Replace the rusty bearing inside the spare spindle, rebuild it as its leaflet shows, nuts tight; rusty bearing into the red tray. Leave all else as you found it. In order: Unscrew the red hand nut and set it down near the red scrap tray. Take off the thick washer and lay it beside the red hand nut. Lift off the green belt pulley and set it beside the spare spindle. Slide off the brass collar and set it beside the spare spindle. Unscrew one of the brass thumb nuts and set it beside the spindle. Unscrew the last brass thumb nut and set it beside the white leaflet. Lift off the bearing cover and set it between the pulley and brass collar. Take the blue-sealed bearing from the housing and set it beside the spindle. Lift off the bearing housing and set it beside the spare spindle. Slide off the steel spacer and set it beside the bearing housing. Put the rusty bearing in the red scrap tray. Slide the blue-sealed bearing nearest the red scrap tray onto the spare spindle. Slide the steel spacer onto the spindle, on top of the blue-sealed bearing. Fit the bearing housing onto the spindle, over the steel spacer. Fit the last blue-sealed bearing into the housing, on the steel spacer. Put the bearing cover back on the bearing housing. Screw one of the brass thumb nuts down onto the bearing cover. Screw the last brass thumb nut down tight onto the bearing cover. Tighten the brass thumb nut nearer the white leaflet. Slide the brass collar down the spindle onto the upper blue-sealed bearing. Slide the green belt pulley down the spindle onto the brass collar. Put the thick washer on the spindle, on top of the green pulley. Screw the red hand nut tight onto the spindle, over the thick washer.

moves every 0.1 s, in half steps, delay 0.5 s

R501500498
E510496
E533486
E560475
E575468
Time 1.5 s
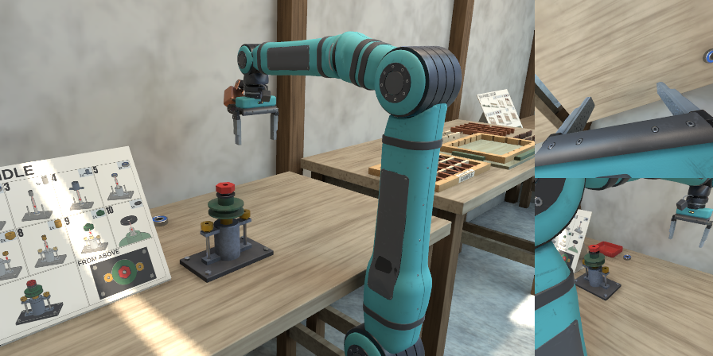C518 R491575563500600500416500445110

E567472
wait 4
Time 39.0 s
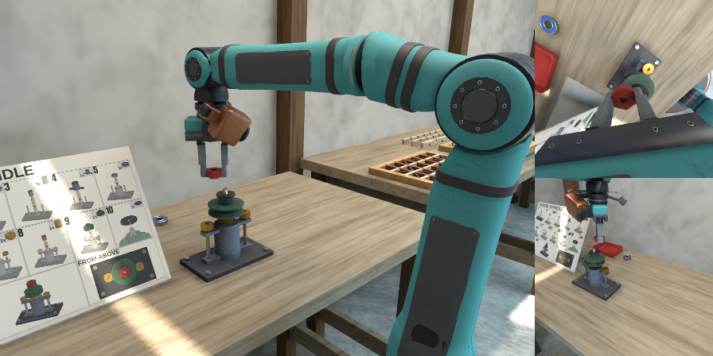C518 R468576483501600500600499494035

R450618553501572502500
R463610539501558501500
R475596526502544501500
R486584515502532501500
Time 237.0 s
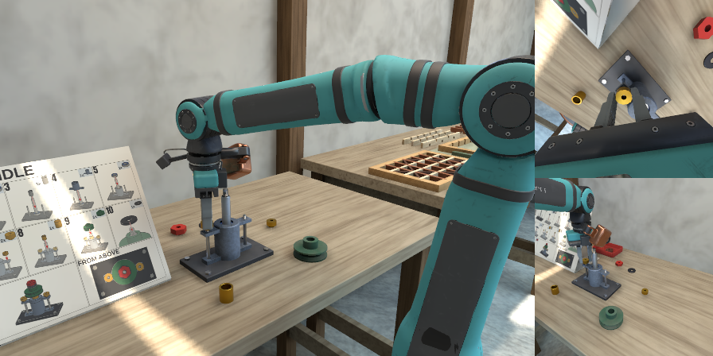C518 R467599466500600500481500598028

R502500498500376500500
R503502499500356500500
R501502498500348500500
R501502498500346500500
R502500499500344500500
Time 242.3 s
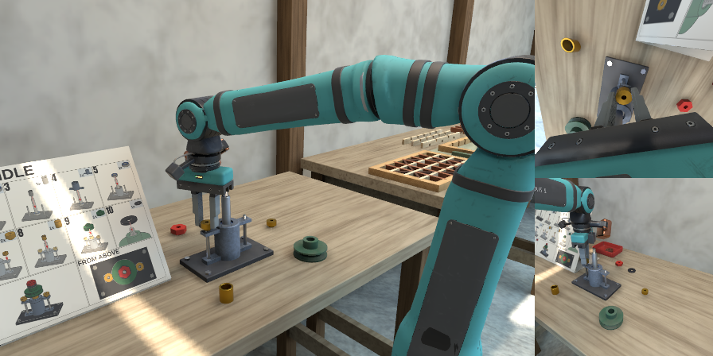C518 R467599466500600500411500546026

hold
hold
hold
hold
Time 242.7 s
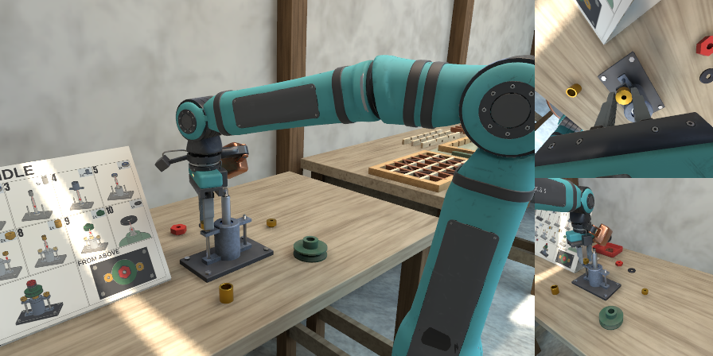C518 R466599466499600500474500596026

R502500500500500500511
hold
R502500500500496500500
R502502498500462500500
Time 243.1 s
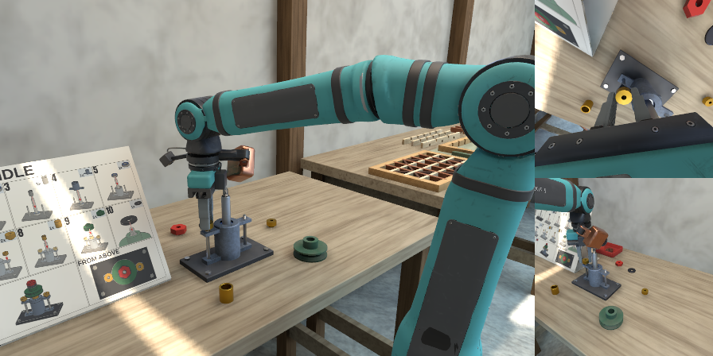C518 R466599466500600500507500600026

R500502498500418500500
R500502498500376500500
R500500500500354500500
R502500500500344500500
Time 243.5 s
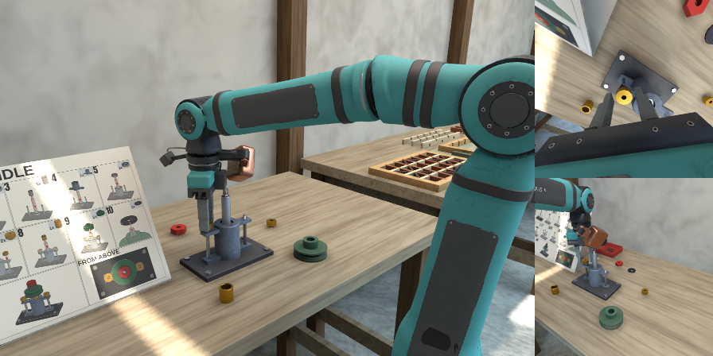C518 R466599466500600500507500600037

R503500499500342500500
R501500498500342500500
R501500499500342500500
R502500499498342501500
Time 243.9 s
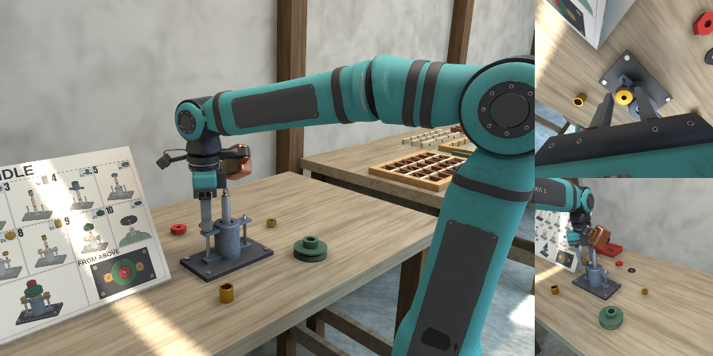C518 R466599466500600500477500597037

R502500499498340501500
R502500498500340502500
R500500498500340502500
R501500498499342502500
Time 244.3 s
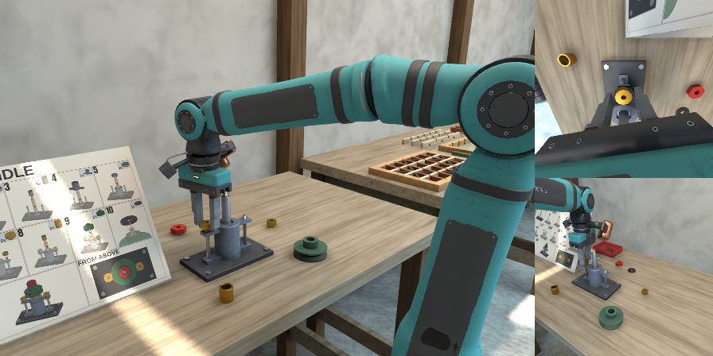C518 R467599466501600500413500550037

R500500500500342500500
R501500499500342500500
R502500499500340500500
R502500499500340500500
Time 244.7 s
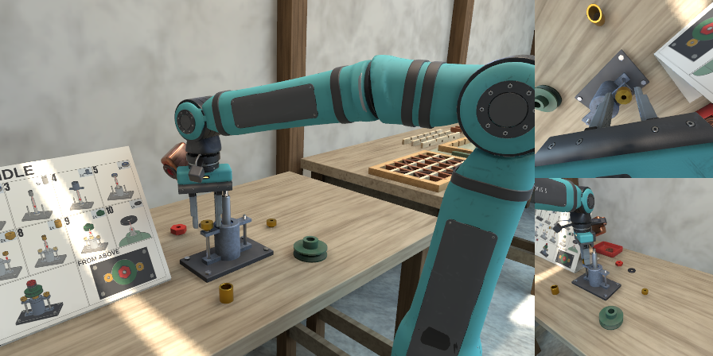C518 R467599466501600500405501470037

R502500500498340500500
R502500500498342500500
R500500498498342500500
R501502498500342500500
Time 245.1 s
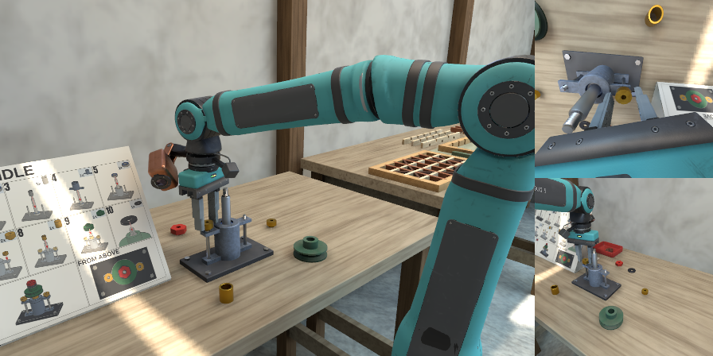C518 R466599466500600500458500409037

R501502498500340500500
R501502499500340500500
R500500500500340500500
R500500500500342500500
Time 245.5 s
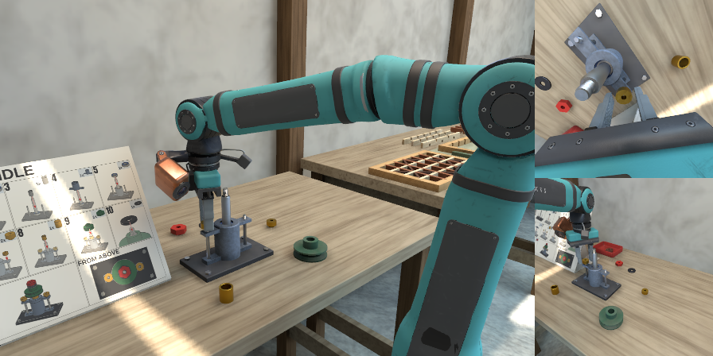C518 R467599466500600500539500408037

R500500500500370500500
R502500498502414500463
hold
hold
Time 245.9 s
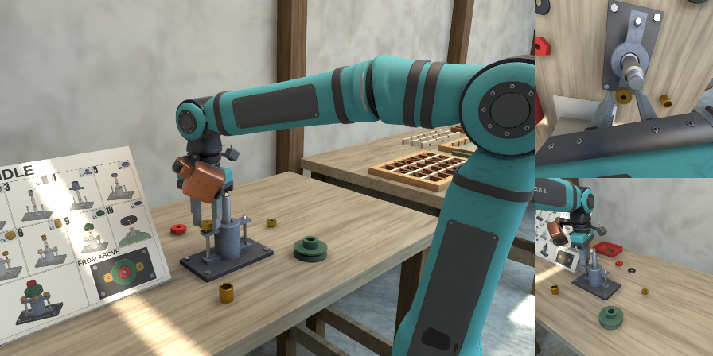C518 R467599466500600500594500467037

R501500498501496498500
hold
R501500498500530500500
R501500498500574500500
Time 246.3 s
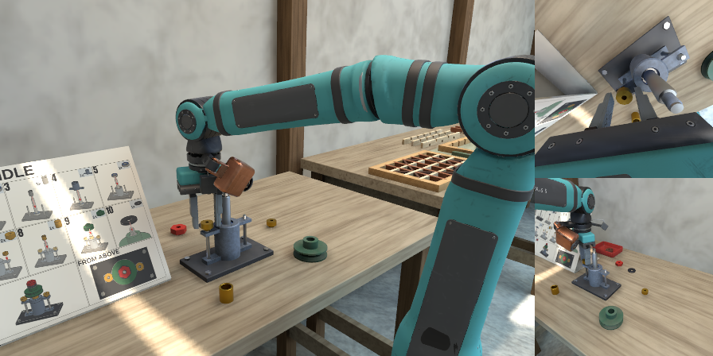C518 R466599466500600499593501537033

R501500498500618500500
R501500498500642500500
R500500498500654500500
R500500498500656500500
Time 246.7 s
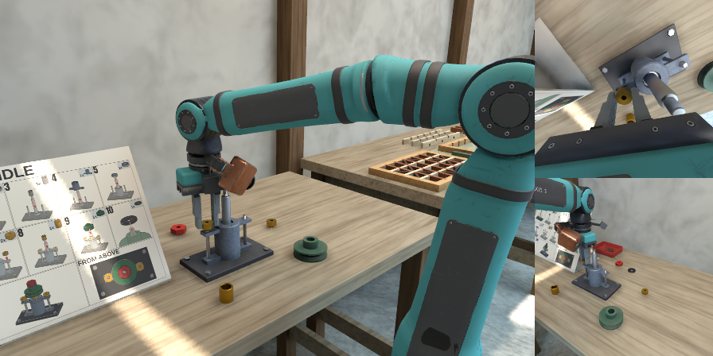C518 R467599466500600500590500544026

R500500498500658500500
R499500498500660500500
R499500498500660500500
R500500497499660501500
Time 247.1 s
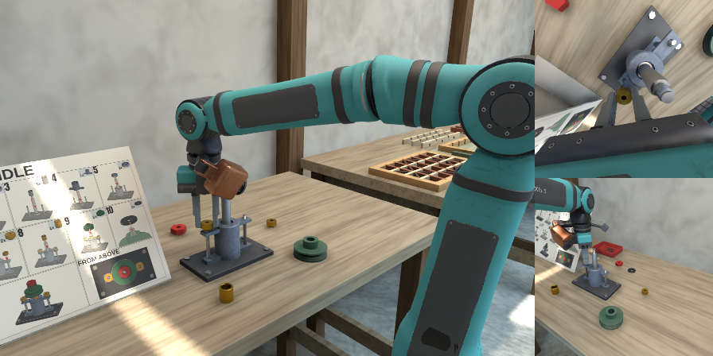C518 R467599466500600500600500499026

R501500498499658502500
R501500498499658502500
R500500498500660502500
R500500498500660502500
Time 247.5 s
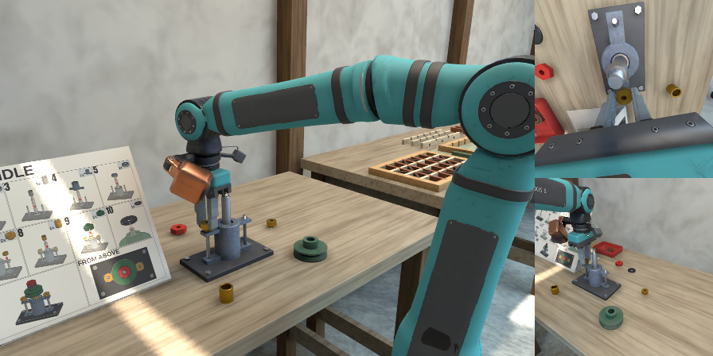C518 R467599466500600500567500426026

R499500498501660502500
R500500500501660502500
R500500500501658501500
R500500500502658501500
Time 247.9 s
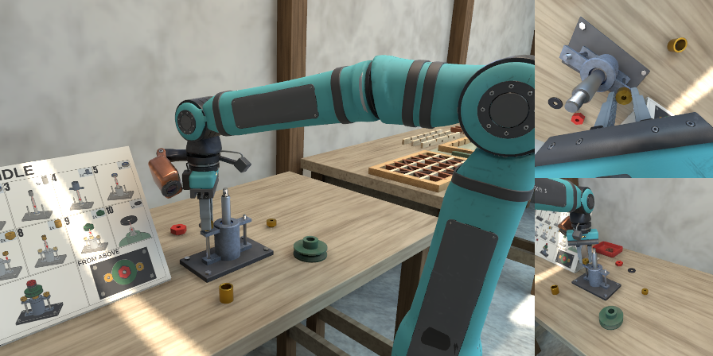C518 R467599466500600500491500400026

R500500500502658501500
R500500500502660500500
R500500500502660500500
R500500500502660500500
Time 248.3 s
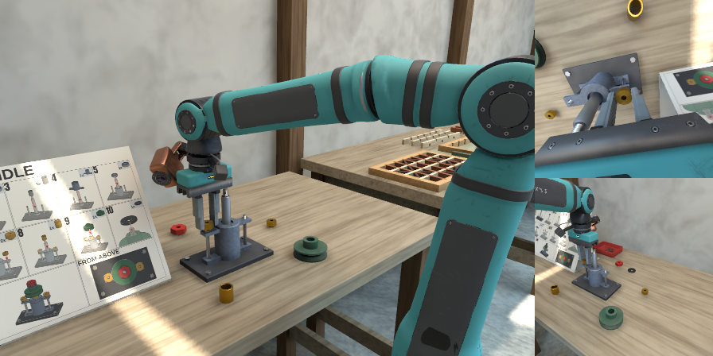C518 R467599466500600500420500440026

R500500500500660500500
R500500500500660500500
R500500500501658499500
R501500498501638498500
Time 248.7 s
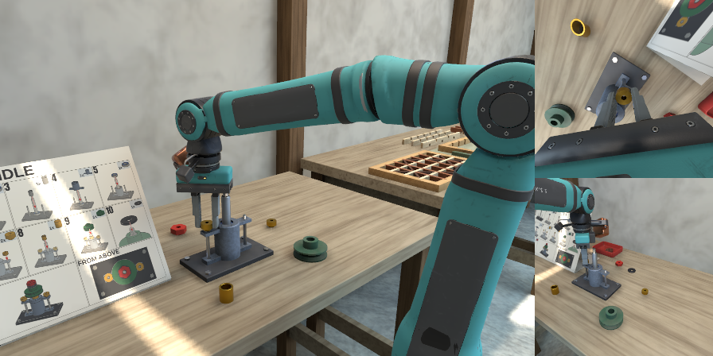C518 R467599466500600500402500518026

R501500498500594500500
hold
R502500500500520500500
hold
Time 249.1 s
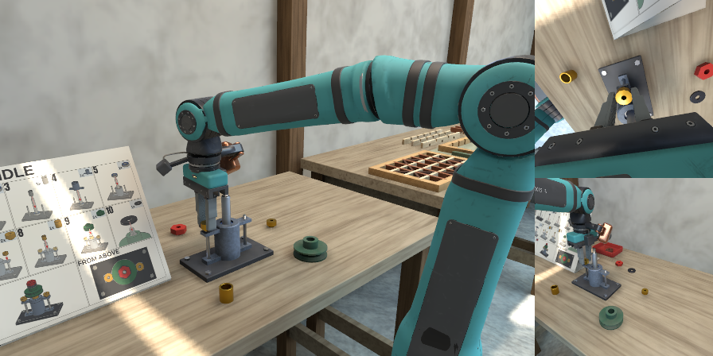C518 R466599466500600500448500585026

hold
hold
R502500500500500500511
hold
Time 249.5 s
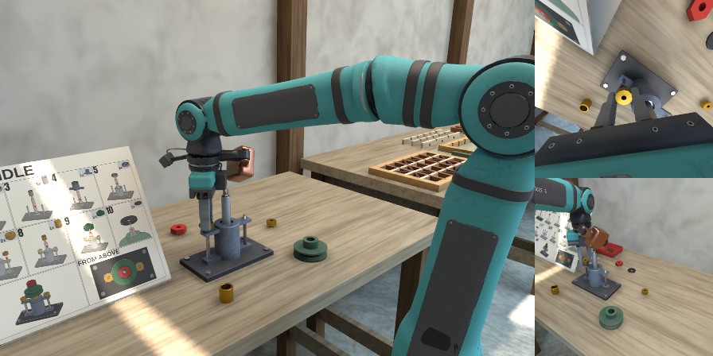C518 R466599466500600500504500600026

hold
R500500498
R500500498500480500500
R500500498500436500500
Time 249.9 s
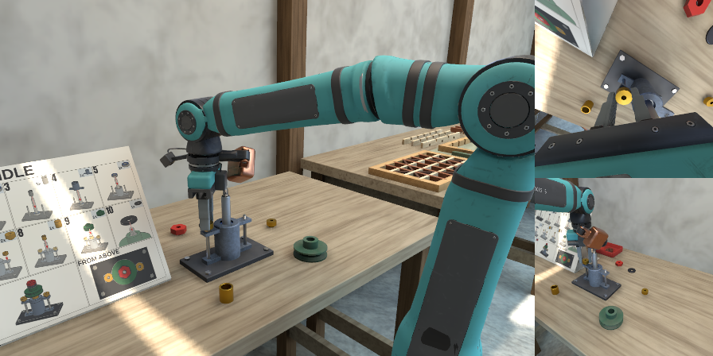C518 R466599466500600500507500600026

R502500498500392500500
R502500498500360500500
R502500498500348500500
R501500498500342500500
R500502500502342501500
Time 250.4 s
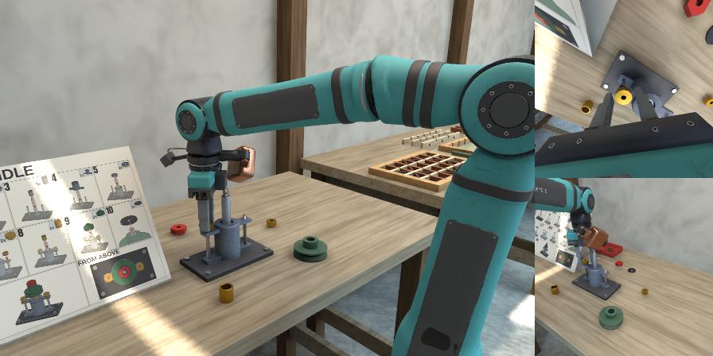C518 R466599466500600500506500600037

R500502500501340501500
R502500499501342502500
R502500499500340500500
R502500498500342500500
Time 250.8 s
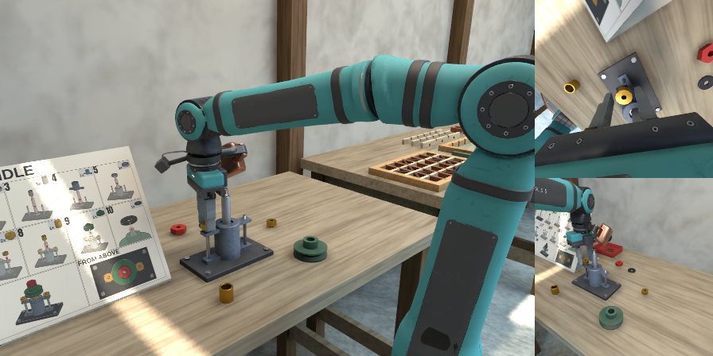C518 R467599466500600500448500585037

R502500498500340500500
R500500498500342502500
R501500498499340502500
R500500500499342502500
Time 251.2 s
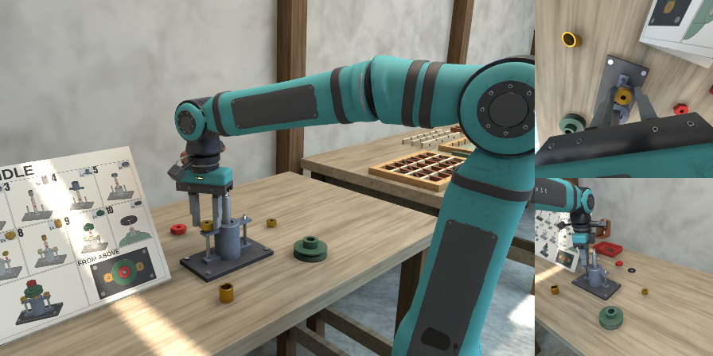C518 R466599466500600500402500519037

R502500499500340500500
R502500499500342500500
R502500499500340500500
R502500500500342500500
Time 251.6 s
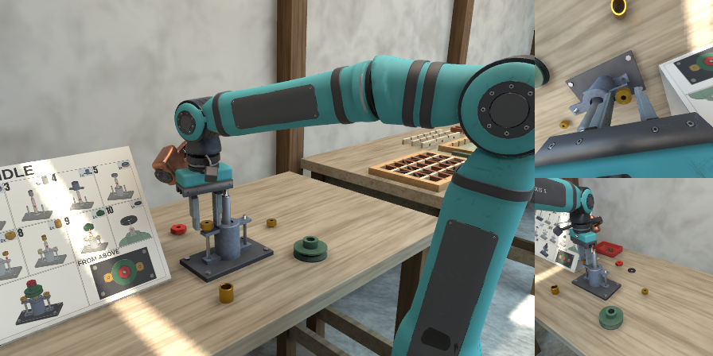C518 R467599466500600500420501440037

R502500500500340500500
R501500498501342498500
R501500498501340498500
R501500499500342497500
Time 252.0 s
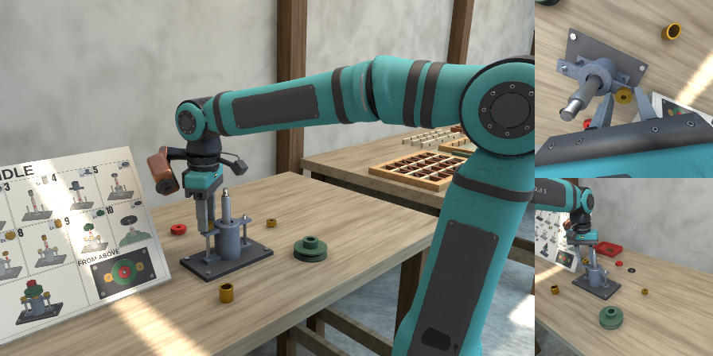C518 R466599466500600500490500400037

R502500499499340498500
R500500500499342498500
R500500500500354500500
R500502500500396500500
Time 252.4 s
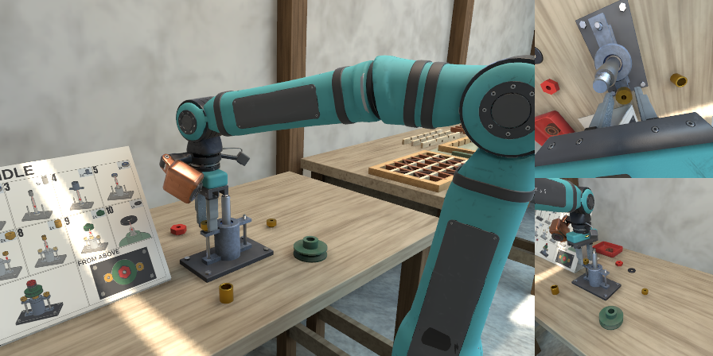C518 R467599466499600500567501426037

R500502498500440500463
hold
R501500498
hold
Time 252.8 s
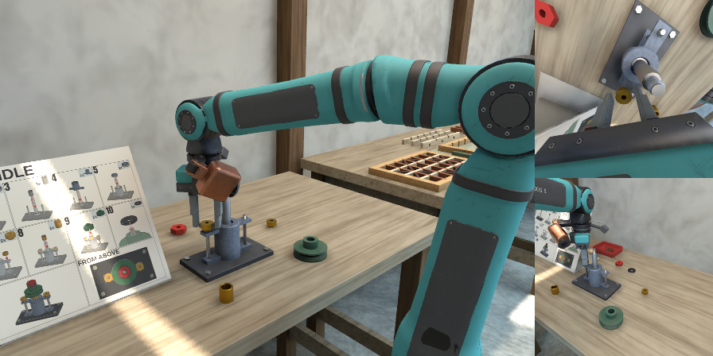C518 R467599466500600500600500499037

R501500498500514500500
R501500498500556500500
R501500498500602500500
R501500498500636500500
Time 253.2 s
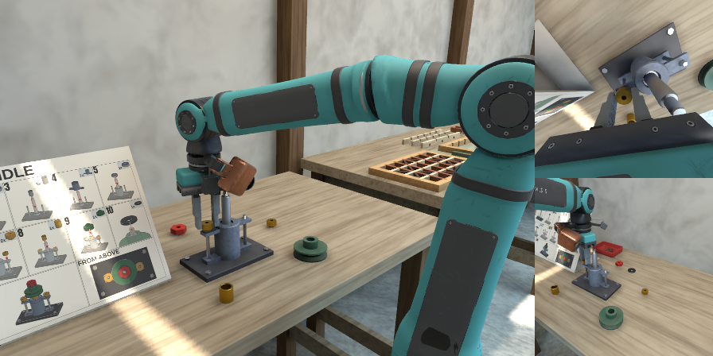C518 R467599466500600500590500543027

R500500498500650500500
R500500498500656500500
R500500498500658500500
R499500498500658500500
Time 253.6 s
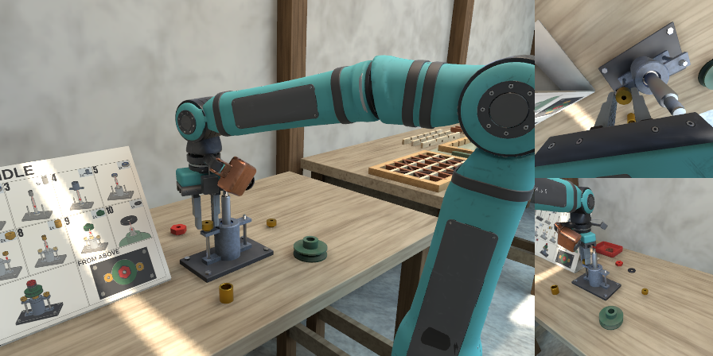C518 R467599466500600500592500538026

R499500498500658500500
R499500499500660500500
R500500497500660500500
R501500498500660500500
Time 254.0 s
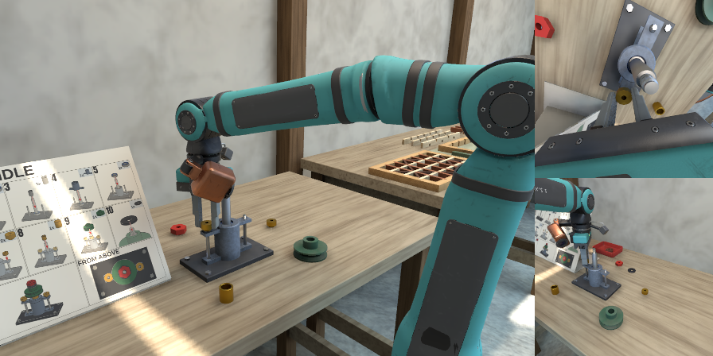C518 R467599466500600500594500467026

R500500498502660502500
R500500500502658502500
R500500500502658501500
R500500500501658502500
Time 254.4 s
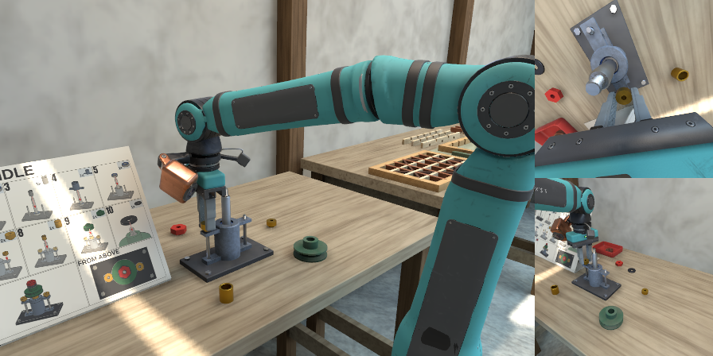C518 R467599466501600500540500408026

R500500500501660502500
R500500500503660500500
R500500500503660499500
R500500500502660501500
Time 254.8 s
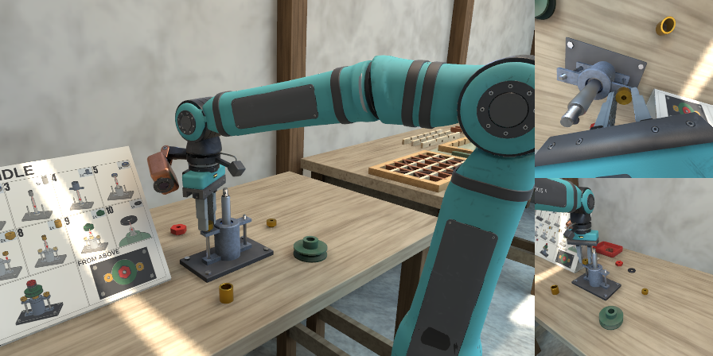C518 R467599466500600500458500409026

R500500500502660500500
R500500500500660500500
R500500500500658500500
R500500500500658500500
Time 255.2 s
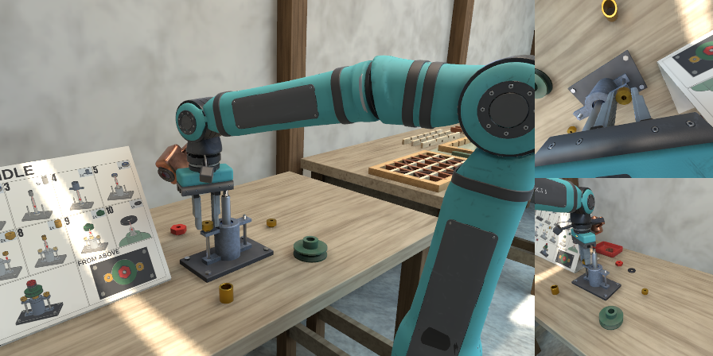C518 R467599466500600499405500469026

R500500500500658500500
R501500498500652500500
R501500498501614498500
hold
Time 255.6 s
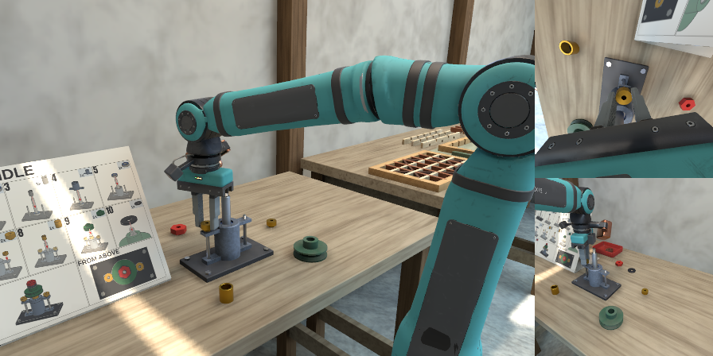C518 R467599466500600500413500550026

hold
R502500500500510500500
hold
hold
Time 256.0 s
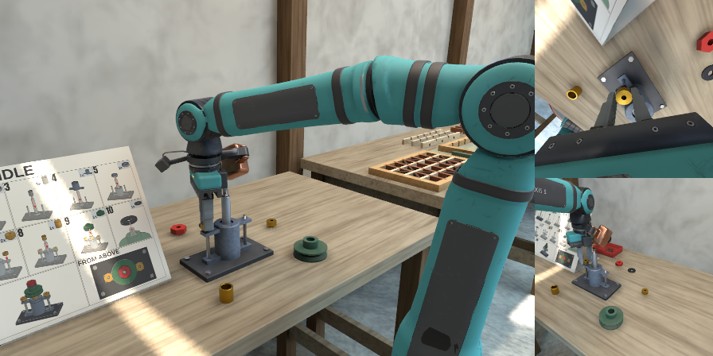C518 R466600466499600500478500597026

R502500500500500500511
hold
hold
R500500498
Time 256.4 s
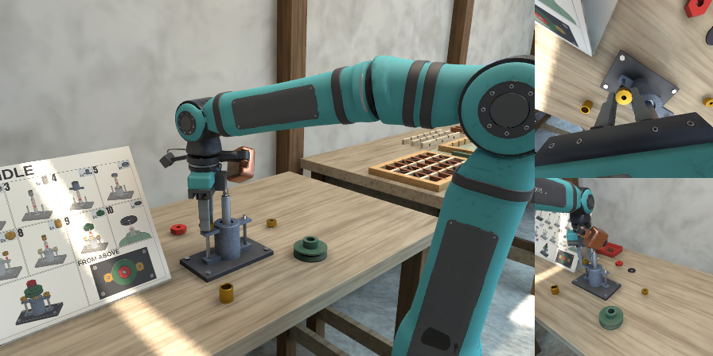C518 R466600466500600500507500600026

R500500498500492500500
R500500498500454500500
R502500498500410500500
R502500498500372500500
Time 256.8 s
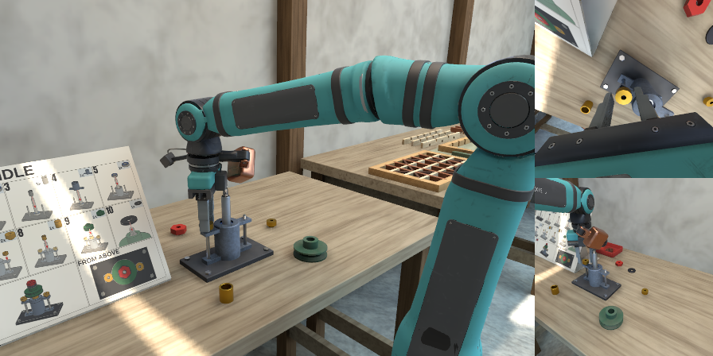C518 R467599466500600500507500600037

R502500498500352500500
R500500500500344500500
R500500500500342500500
R500502500500340500500
R502502499500340500500
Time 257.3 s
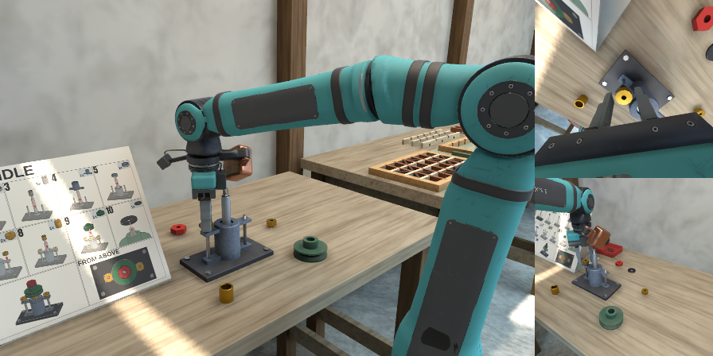C518 R466599466500600500482500598037

R502500499501340502500
R501500498501342502500
R502500498500342502500
R502500498500342500500
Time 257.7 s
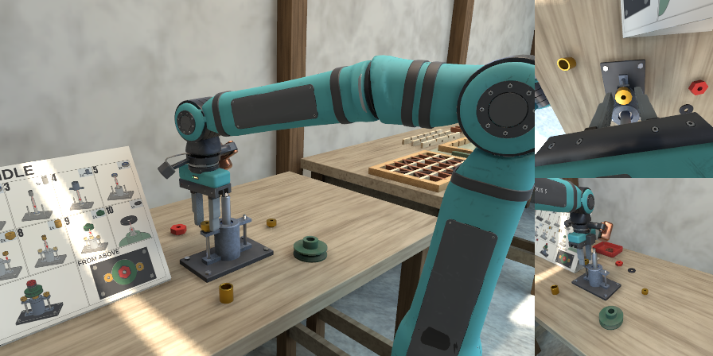C518 R466599466501600500417500555037

R503500499498340499500
R501500498498340499500
R500500500500340500500
R500500500498342501500
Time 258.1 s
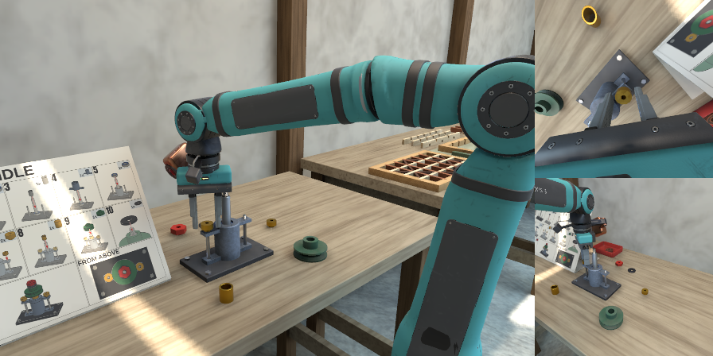C518 R466599466500600500403500476037

R502500499498342501500
R502500500498342500500
R502500498500340500500
R500500498500340500500
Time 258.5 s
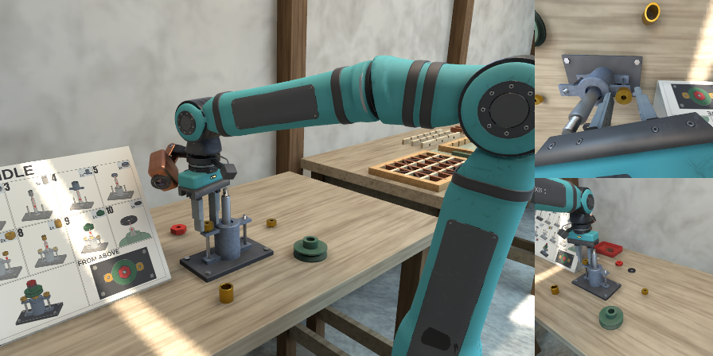C518 R467599466500600500453500412037

R501500498500340500500
R500500500500342500500
R500500500500342500500
R502500499500342500500
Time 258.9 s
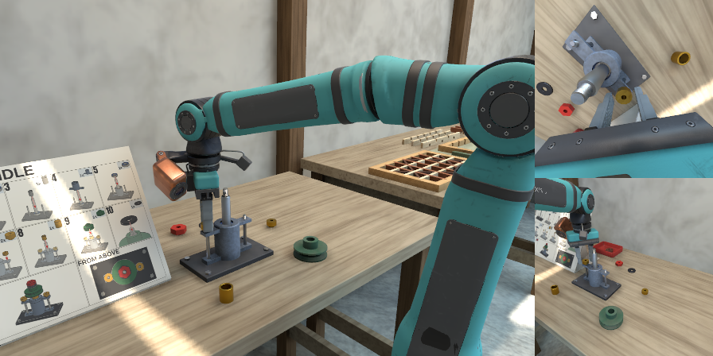C518 R467599466500600500533500406037

R502502499500344500500
R502502498500378498500
R500502498500422498463
R501500498
